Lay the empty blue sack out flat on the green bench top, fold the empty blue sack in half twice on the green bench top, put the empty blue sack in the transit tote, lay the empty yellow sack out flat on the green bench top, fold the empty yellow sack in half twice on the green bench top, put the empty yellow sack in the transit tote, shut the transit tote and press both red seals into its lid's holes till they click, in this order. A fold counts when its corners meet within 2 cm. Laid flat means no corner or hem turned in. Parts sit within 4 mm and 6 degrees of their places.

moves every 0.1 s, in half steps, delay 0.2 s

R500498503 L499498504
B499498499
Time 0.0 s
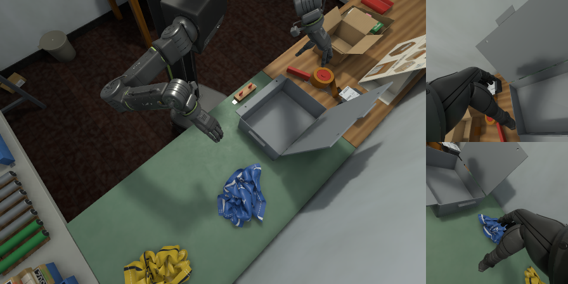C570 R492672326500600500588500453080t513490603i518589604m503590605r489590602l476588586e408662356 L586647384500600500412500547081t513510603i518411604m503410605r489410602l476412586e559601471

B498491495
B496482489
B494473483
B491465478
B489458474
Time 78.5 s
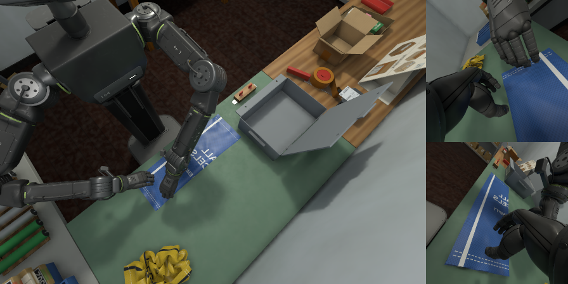C570 R421718288501600500589500546039t513514604i518565605m503565605r490565602l477567592e333647271 L448718279501600500556499583038t513486604i518435605m504436605r489435602l477433592e493630351

R488502533500468500500 L451502470499534501500
R492500520500480500500
hold
hold
hold
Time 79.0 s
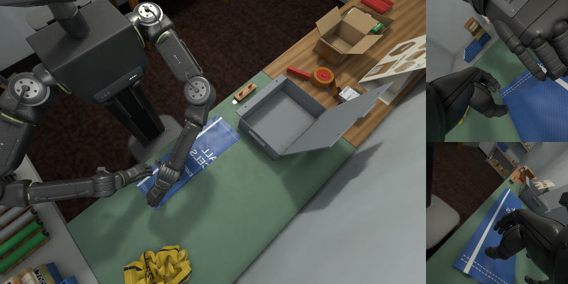C570 R418719294500600500575500566039t513514604i518565605m503565605r490565602l477567592e334648270 L438719272500600500575500567038t513486604i518435605m504436605r489435602l477433592e486644347

hold
hold
R484530488 L483528486e470544493
R470560474 L470558471499500501500e439586491
R463580467501500499500 L464580465e418610493
R467580471 L470582471499500501500e415602496
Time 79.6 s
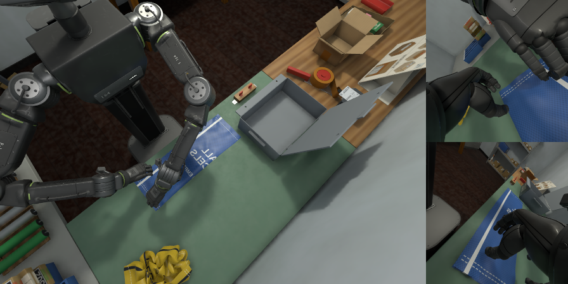C570 R418720294500600500575500566039t513514604i518565605m503565605r490565602l477567592e334648270 L437720271500600500575500566038t513486604i518435605m504436605r489435602l477433592e485646347

R478570482 L480572483e425580500
R490556493 L490558496
R497534500 L497538503
hold
hold
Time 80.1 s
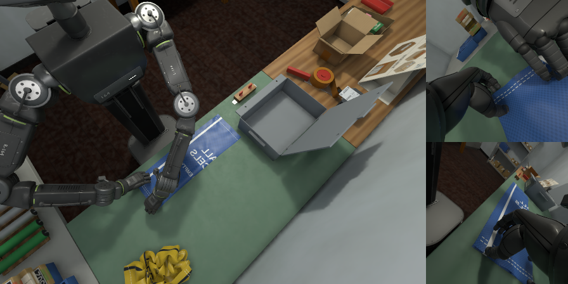C570 R412734288501600501575498566039t513514604i518565605m503565605r490565602l477567592e334652272 L432734266499600500575501566038t513486604i518435605m504436605r489435602l477433592e470664346

R499508501t500501500
hold
L501508501m500499501
Rt500501501
Lt501500501
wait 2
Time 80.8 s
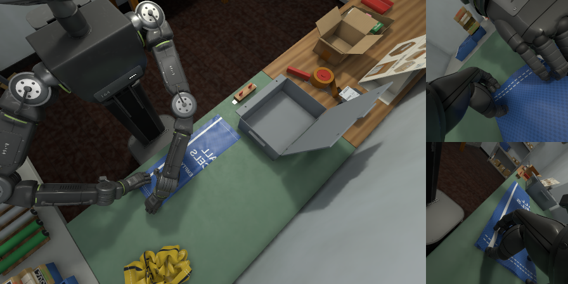C570 R412735288501600500575499566038t513514604i518565605m503565605r490565602l477567592e334653272 L431736266499600499575501566038t512486604i518435605m504436605r489435602l477433592e469665346

Rt500506500i500494500m500495500r500495500l500494500 Lt501495500i500506500m500505500r500505500l500506500
Rt500511500i500489500m500489500r500489500l500488500 Lt501489500i500511500m500511500r500511500l500512500
R500508503501500499500t500512500i500488500m500488500r500488500l500488500 Lt501488500i500512500m500512500r500512500l500512500
Rt500506499i500497499m500499500r500495500l500495500 L501508501499500501500t500488500i500506500m500505500r500505500l500505500
R501510501t502520494i500490497m501496498r500495500l500496500 Lt500497499r500505500l500504500
Rt504530488i499485495m501493497r500496500l500496500 Lt501485496i500508498m500503499r500506500l500506500
